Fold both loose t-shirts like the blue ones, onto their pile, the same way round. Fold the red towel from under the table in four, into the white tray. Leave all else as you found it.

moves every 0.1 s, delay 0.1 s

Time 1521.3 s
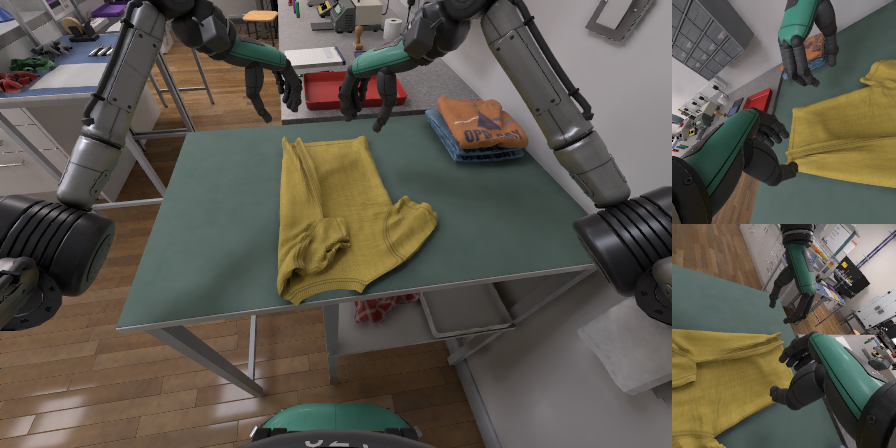C551 R516562364492599506417490555040t515520624i521574625m504574625r488574622l472577610e586558293 L476564376508599506420510441040t515480624i521425625m504426625r488425622l473423610e426560293 E500545

R509500504 L501511511500499499500
R518500508 L503522522501498499500
R523500510 L504526526501498499500
R523500509 L505525526501498499500
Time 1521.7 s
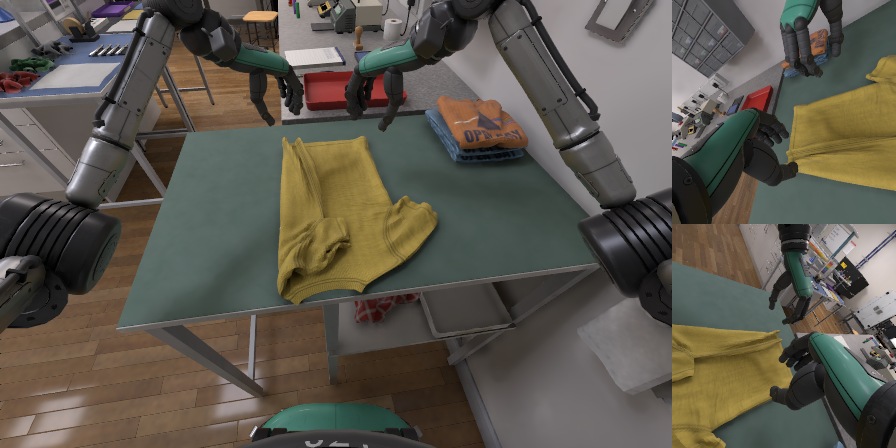C551 R520562366492599506417490555040t515520624i521574625m504574625r488574622l472577610e588557293 L477569381509599506421511440040t515480624i521425625m504426625r488425622l473423610e428560294 E500545

R522500508 L505525525501497499500
R521499508 L504525525
R522499509 L503524526502498499500
R520500508 L504524524502497499500
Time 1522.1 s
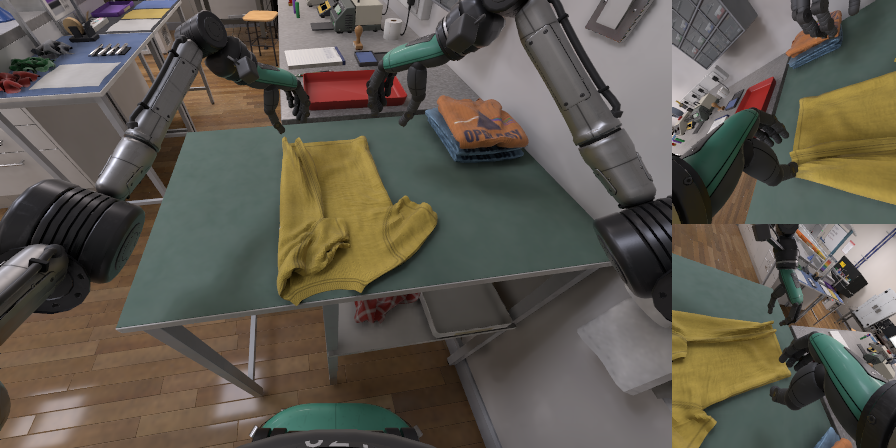C551 R530562370491599506417490555040t515519624i521574625m504574625r488574622l472577610e590556292 L478580392510599507423512437040t515480624i521425625m504426625r488425622l473423610e435557297 E500545

R512500505 L503520515
R504500501 L502514506
R500499499 L500511501
L500511500
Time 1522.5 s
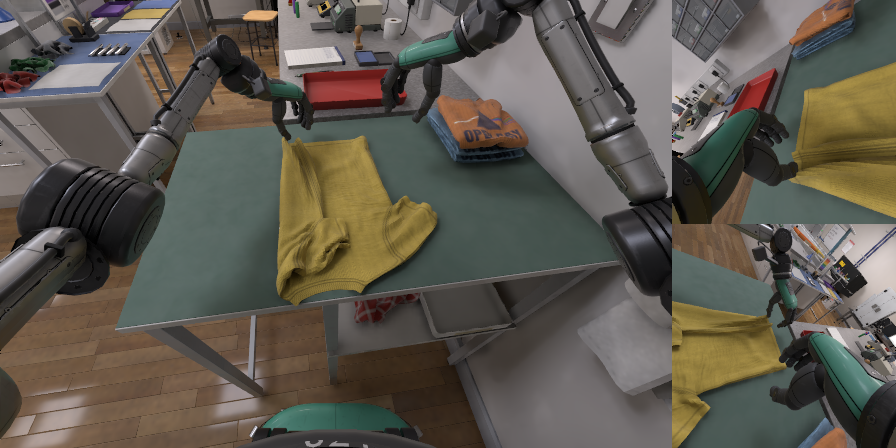C551 R535562372491599506417490555040t515519624i521574625m504574625r488574622l472577610e592555291 L480590399511599509425514436040t515480624i521425625m504426625r488425622l473423610e441554299 E500545

L500511501
L502510501
L507506501
L512502501
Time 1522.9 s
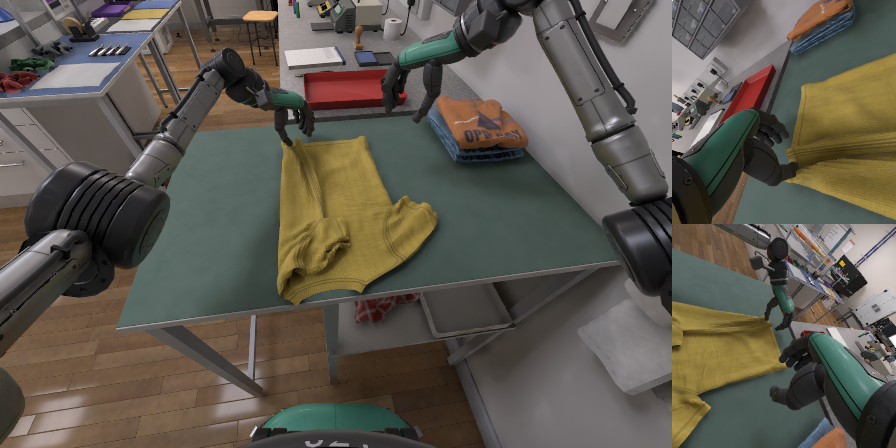C551 R535562372491599506417490555040t515519624i521574625m504574625r488574622l472577610e592555291 L480594399511599509425514436040t515480624i521425625m504426625r488425622l473423610e443554299 E500545

L514499502
L514500502
L514500502
L514499502
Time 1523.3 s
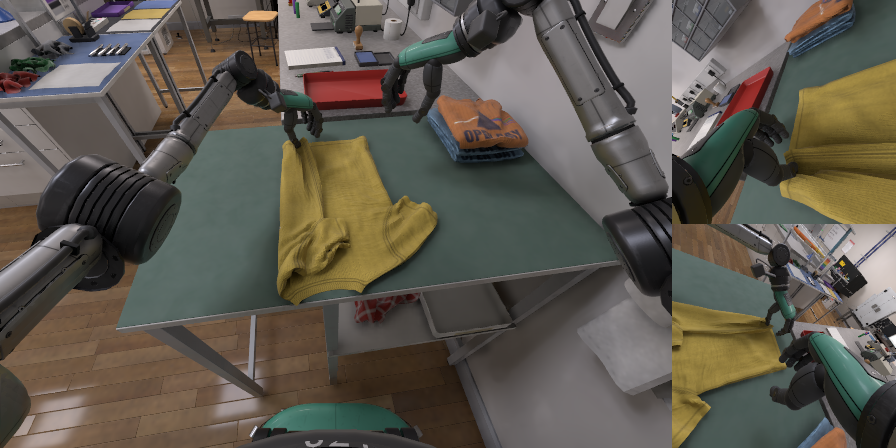C551 R535562372492599506417490555040t515519624i521574625m504574625r488574622l472577610e592555291 L486595400511599509425514436040t515480624i521425625m504426625r488425622l473423610e448552301 E500545

L514499502
L513498502
L510494499500501500500
L505489496
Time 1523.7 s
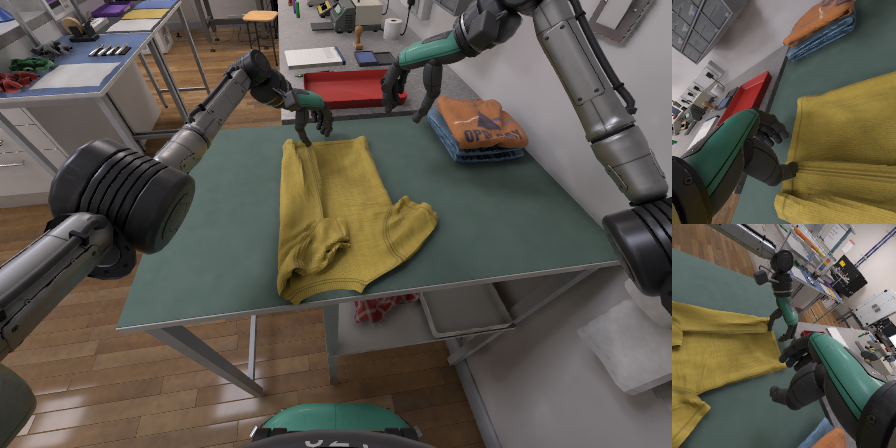C551 R535562372492599506417490555040t515519624i521574625m504574625r488574622l472577610e592555291 L491594401511599509425514436040t515480624i521425625m504426625r488425622l473423610e452548301 E500545

L503486494500501500500
L503485494500502500500
L503485494500502500500
L503485493500502500500
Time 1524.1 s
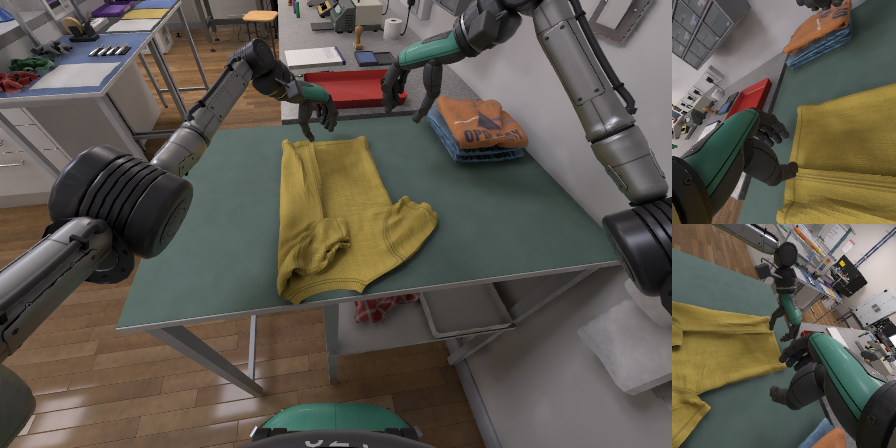C551 R535562372492599506417490555040t515519624i521574625m504574625r488574622l472577610e592555291 L493589399511599509423514437040t515480624i521425625m504426625r488425622l473423610e450551301 E500545

L502483484499505501500
L500480475499507501500
L500479470499508502500
L500479469498509502500
